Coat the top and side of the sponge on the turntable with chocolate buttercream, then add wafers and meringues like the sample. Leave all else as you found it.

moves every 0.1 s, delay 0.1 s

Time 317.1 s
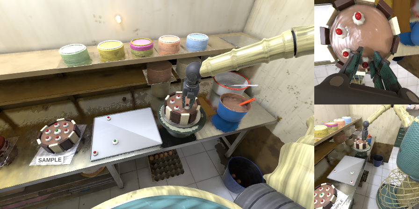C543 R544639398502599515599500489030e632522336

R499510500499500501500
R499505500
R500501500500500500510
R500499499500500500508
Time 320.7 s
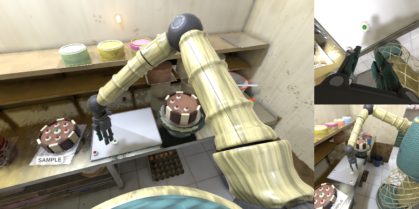C543 R424669355495598481585494448041e522538370

R461534494496505508500e482541505
R467529496497504507500e484536503
R475523497498503506500e487527501
R485515500499502504500
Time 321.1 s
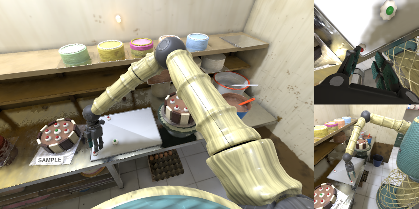C543 R407683351485596475582498442041e512556372

R493508501
R497503501500501502500
hold
hold
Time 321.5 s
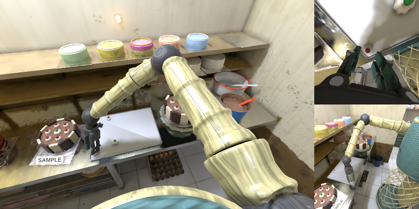C543 R403687351481595474580500441041e510561372

hold
hold
R499508498
R498516496
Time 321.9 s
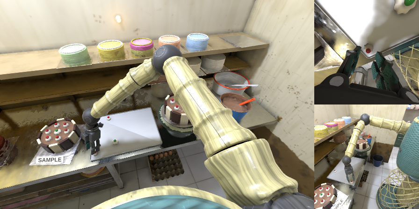C543 R403687351480595475580501440041e510561372

R497519494
R496518495
R497514496
R499509497
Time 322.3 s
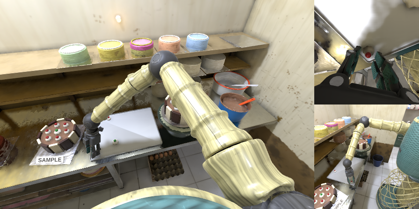C543 R401695349480595474580501440041e507566372

R500505498
hold
hold
R500499500500500499487
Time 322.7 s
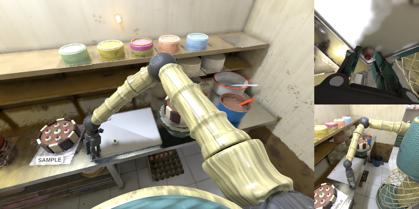C543 R401697348480595474580501440041e506568372

hold
hold
hold
R500499500500500501496
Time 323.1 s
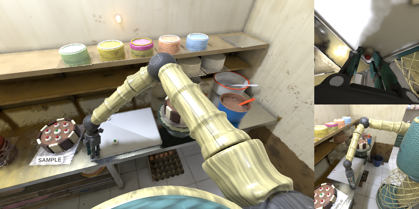C543 R401697349481595474580500440031e506568372

R501493502
R503485504500500500500
R508472508500501499500e510477501
R514462512499503498500
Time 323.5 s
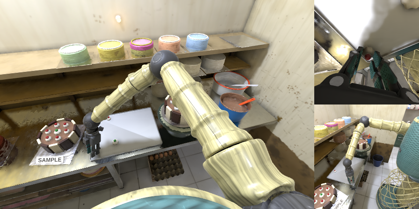C543 R402693350480595474580501440030e508566372

R521458517499507496500
R528460519498510495500
R532463521497512494500e531467501
R534465520497514494500
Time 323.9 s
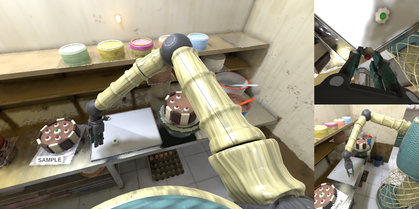C543 R412675357482595475572496431030e518551373

R536467520497514494500
R538468520497514495500
R540469520497514496500
R541471520498514496500e540474495
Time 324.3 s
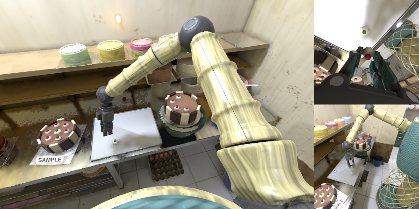C543 R428661366483595475555488418030e534538373

R542473519498515497500e540474493
R542474518498515497500e542477492
R544476519498514498500e544480491
R545478519498514498500e545481489
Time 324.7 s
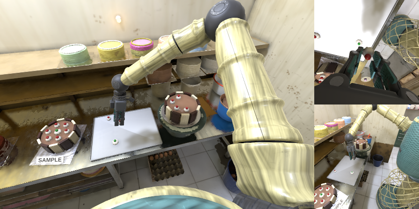C543 R447649375481595476535484408030e552528370

R546480518499514499500e546483487
R547481517499515499500e546484485
R547483516500515499500
R548485517500514499500
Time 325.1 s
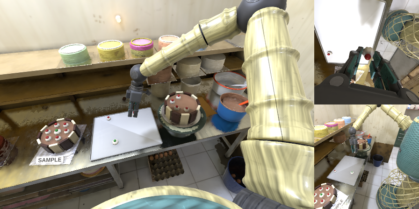C543 R467640383477595479514482403030e573520365

R549487517501514500500
R549488516501514500500e543489479
R549489515502514500500e540489477
R549491515502514500500e540491476
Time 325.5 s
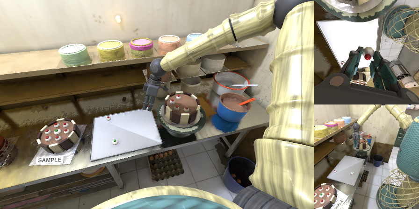C543 R488635390472595486493484402030e593516356

R550493514503514500500
R551494514503513500500
R551495513503513499500
R551497513504514499500e531493473
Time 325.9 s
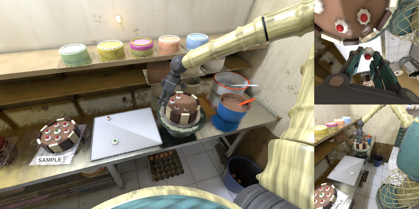C543 R511632397469595496473487405030e612513346

R551498513505514499500e528492472
R550499512505513499500e526494473
R551500512505512498500e524495474
R551501512505512498500e521495475
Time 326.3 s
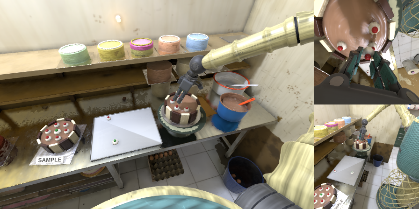C543 R533631403469595509454493411030e626511334

R543501510505511498500e515493479
R532501507504508498500e508493486
R519500505502505498500e503494492
R509500503501502499500e500496496
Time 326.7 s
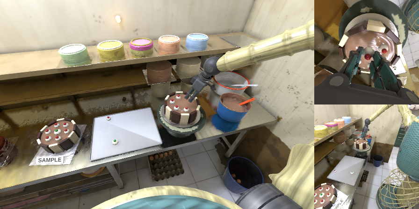C543 R550632407472594518442499419030e634510325

R503500501501501499500e498497499
Re499498500
hold
R499500500
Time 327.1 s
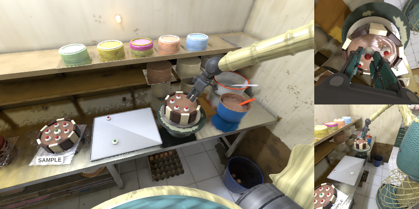C543 R552632407473594520441500419030e635509324

hold
hold
R500508499
R500516499501500501500
R500520499
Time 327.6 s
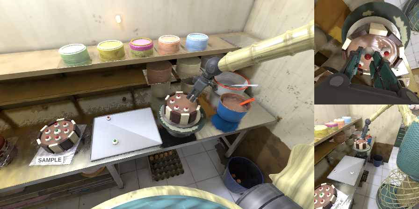C543 R552633407473594520441500419030e634510325

R500519499e494504509
R500515499501500500500e494502508
R499510499e497502505
Re498501503
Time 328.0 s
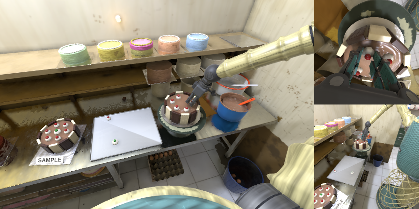C543 R552641407473594521441500419030e633512328

R500501499500500500510
R500499500500500500508
hold
hold
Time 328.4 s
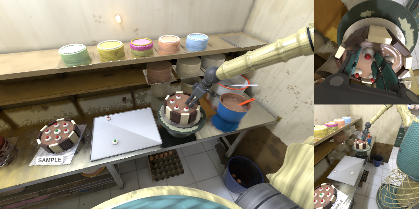C543 R552643407472594521441501419040e632512329

R499498499
R499492499
R498484500
R494474501e502492491
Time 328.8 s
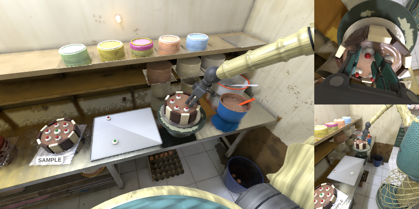C543 R552641407472594521441501419038e633512328

R486469503499499500500e497489493
R471476507
R458488511498499499500
R450496514498498499500
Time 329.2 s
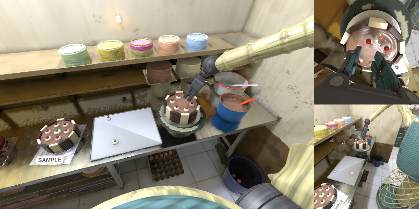C543 R545630409472594520441500419038e630508327

R448500513498498499503
R448502511498498500500e455495531
R447503511499498500500e454497529
R447506511499498500500e455501527
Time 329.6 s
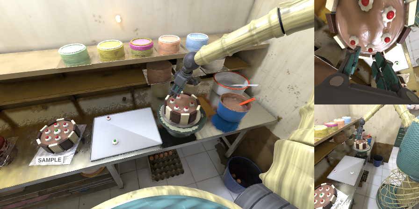C543 R523630414473595516444498417041e611505340

R447509510499499500500e454504526
R448510509499499499500
R448512508499498499500
R448514508500498500500
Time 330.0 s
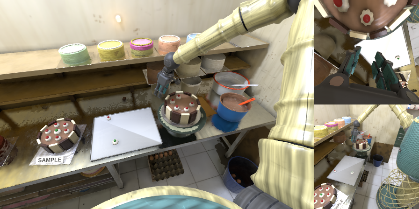C543 R500633418475596513445497416041e591506351

R449516507500498500500
R450518506e452512518
R450520506500499500500e451513517
R450521505500498499500
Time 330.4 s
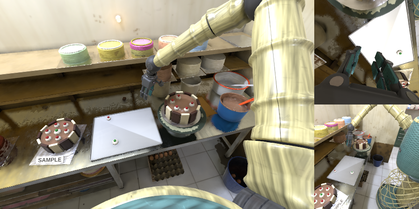C543 R478640421476596511448496415041e570512361

R451522504
R452524504501498500500
R453525504501498500500e455523510
R454527503501499500500e453524508
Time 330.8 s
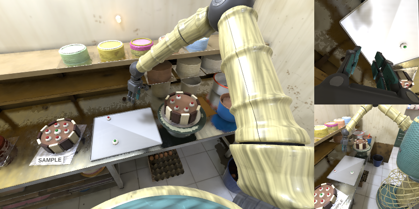C543 R456650422477597509450497413041e550521367

R454527502501499499500e455525506
R454528501501498499500e456528505
R456530501e458529503
R458531501501499500500
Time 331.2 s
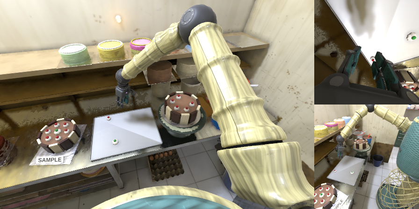C543 R433664423478597509453497412041e525536370

R458532501502499500500
R458533500502498500500
R459533500
R465528500502499499500
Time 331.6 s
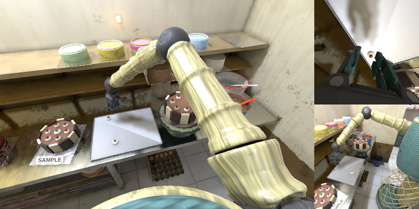C543 R417676422479597509454498411041e512548371

R473522500e471523493
R484513500e482515496
R492507500e493508498
Re496502499
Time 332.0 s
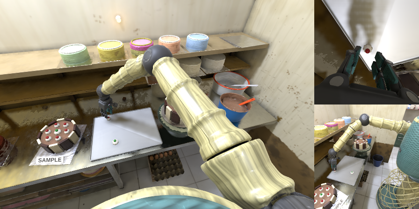C543 R404687422480597510455499411041e501560369

hold
hold
hold
hold
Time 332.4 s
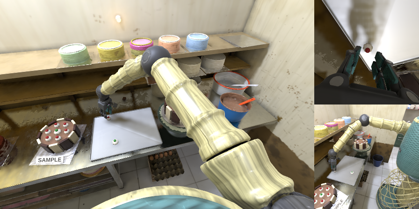C543 R404687422479597510455500411041e500560368

hold
hold
R500500500
R501500501
hold
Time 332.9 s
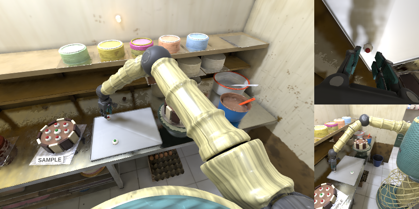C543 R404687422479597510455500411041e500560368

hold
hold
R498508500
R497516501
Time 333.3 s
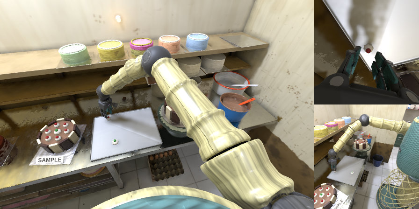C543 R404687422479597510455500411041e500560368

R496520502
R497518502
R498514501
R498508501
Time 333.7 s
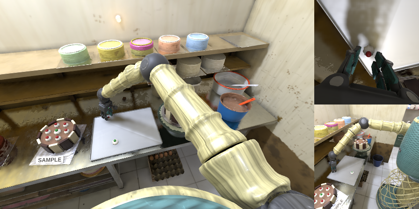C543 R403695423480597510455500411041e498568368

hold
hold
R500499500500499500487
hold
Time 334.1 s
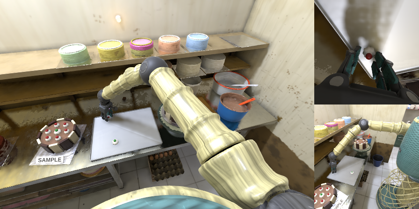C543 R402697423479597510455500411041e497570368

hold
R500500499500500500495
hold
hold
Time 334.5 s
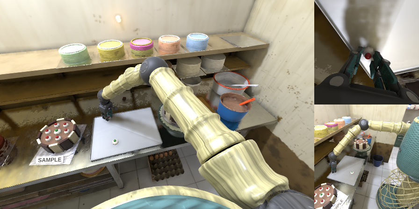C543 R402697423479597510456500410030e497570368

R500499500
R502493499
R504484498
R508471497501499500500e509470501
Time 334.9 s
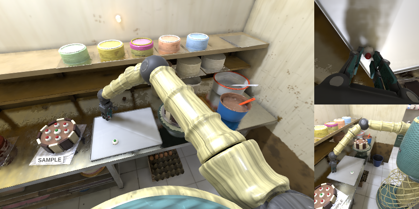C543 R403695423479597510455500410030e498569368

R514461495501498500500e515459501
R523457495501495501500e526455503
R531459494501491501500
R535462494500489501500
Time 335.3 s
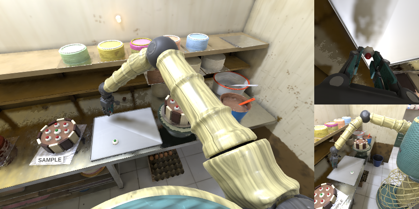C543 R411679421478597512461502408030e505553369

R537463495500489501500
R539465495501489501500
R540465494501488501500e550472501
R541467494500488501500e552476500
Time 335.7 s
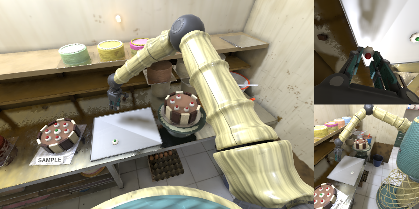C543 R427663419474596510476504403030e525537371

R542469495500488501500
R544471496500487500500
R545473497500487500500
R545474497500487500500
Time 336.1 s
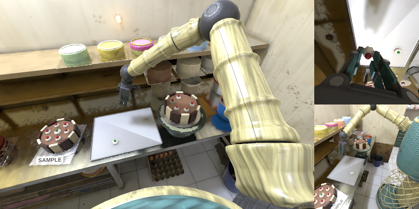C543 R446650417471596506495505400030e548528370

R546476496500487500500e557496493
R547477497499487500500e555498491
R548480497499487500500e555503490
R550482498499487500500e554505488
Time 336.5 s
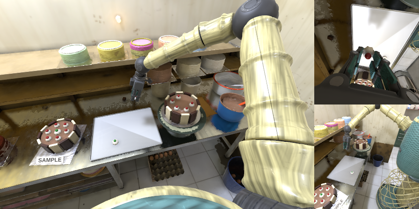C543 R466639416470595502514506401030e573526368

R551485499499487499500
R551486499499486499500
R551488499499486499500
R552491500500487499500
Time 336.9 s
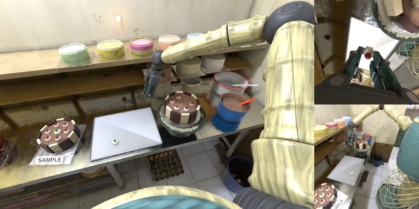C543 R488632415471595496533506406030e596528362

R553493501500487498500
R554495501499487497500e535508484
R553497501499487497500e532508484
R553500501499487497500e531510484
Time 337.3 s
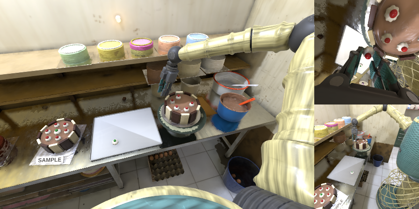C543 R511629416474596491551505414030e614533355

R553501502500487497500e529511484
R553503503500487497500e527511484
R551505502500487497500
R543505502500489497500
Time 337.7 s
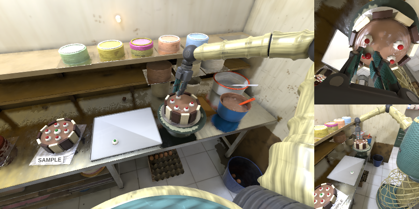C543 R534630417480597486567504425030e628537347

R534504502500492497500
R521503502500495498500
R510502501
R503500500500499499500
